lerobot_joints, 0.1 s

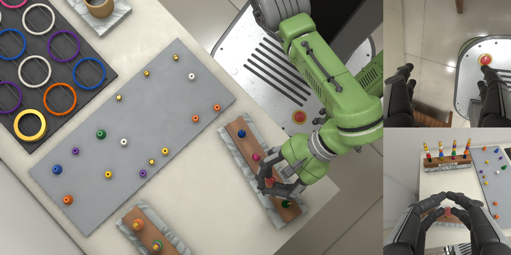R joints -59 -5 66 62 88 137 -83, 451 121 950, 61 -19 -77, -29 -96 1, 0, tips 18 -8 146, 18 5 147, -18 14 146, -18 -13 147. L joints -9 -24 2 60 150 50 -81, 140 239 393, -2 20 -98, 0 -98 -20, 126, tips 18 74 147, 18 -74 147, -18 -74 147, -18 74 147. Torso joints 638. Base. Camera 589 38 2146, -11 -9 -99, -59 81 0
{"right_j1.pos": -59.3, "right_j2.pos": -5.0, "right_j3.pos": 66.4, "right_j4.pos": 61.6, "right_j5.pos": 87.7, "right_j6.pos": 136.7, "right_j7.pos": -83.5, "right_grip.pos": 0, "right_thumb_x.pos": 18.4, "right_thumb_y.pos": -7.5, "right_thumb_z.pos": 146.1, "right_index_x.pos": 18.4, "right_index_y.pos": 5.1, "right_index_z.pos": 146.7, "right_middle_x.pos": -18.4, "right_middle_y.pos": 13.9, "right_middle_z.pos": 146.3, "right_ring_x.pos": -18.4, "right_ring_y.pos": -12.6, "right_ring_z.pos": 146.8, "left_j1.pos": -9.1, "left_j2.pos": -23.7, "left_j3.pos": 1.8, "left_j4.pos": 60.3, "left_j5.pos": 149.8, "left_j6.pos": 49.7, "left_j7.pos": -80.7, "left_grip.pos": 100, "left_thumb_x.pos": 18.4, "left_thumb_y.pos": 74.0, "left_thumb_z.pos": 146.6, "left_index_x.pos": 18.4, "left_index_y.pos": -74.1, "left_index_z.pos": 146.5, "left_middle_x.pos": -18.4, "left_middle_y.pos": -74.1, "left_middle_z.pos": 146.5, "left_ring_x.pos": -18.4, "left_ring_y.pos": 74.1, "left_ring_z.pos": 146.5, "t1.pos": 637.5, "forward.pos": 0.0, "left.pos": 0.0, "turn_left.pos": 0.0}

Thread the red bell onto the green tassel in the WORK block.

{"right_j1.pos": -62.3, "right_j2.pos": 2.3, "right_j3.pos": 62.2, "right_j4.pos": 57.4, "right_j5.pos": 89.6, "right_j6.pos": 134.6, "right_j7.pos": -80.6, "right_grip.pos": 0, "right_thumb_x.pos": 18.4, "right_thumb_y.pos": -5.5, "right_thumb_z.pos": 145.1, "right_index_x.pos": 18.4, "right_index_y.pos": 0.6, "right_index_z.pos": 144.9, "right_middle_x.pos": -18.4, "right_middle_y.pos": 8.3, "right_middle_z.pos": 144.6, "right_ring_x.pos": -18.4, "right_ring_y.pos": -6.7, "right_ring_z.pos": 144.9, "left_j1.pos": -9.1, "left_j2.pos": -23.7, "left_j3.pos": 1.8, "left_j4.pos": 60.3, "left_j5.pos": 149.9, "left_j6.pos": 49.7, "left_j7.pos": -80.7, "left_grip.pos": 100, "left_thumb_x.pos": 18.4, "left_thumb_y.pos": 74.0, "left_thumb_z.pos": 146.6, "left_index_x.pos": 18.4, "left_index_y.pos": -74.1, "left_index_z.pos": 146.5, "left_middle_x.pos": -18.4, "left_middle_y.pos": -74.1, "left_middle_z.pos": 146.5, "left_ring_x.pos": -18.4, "left_ring_y.pos": 74.1, "left_ring_z.pos": 146.5, "t1.pos": 637.5, "forward.pos": -0.1, "left.pos": 0.3, "turn_left.pos": 0.0}
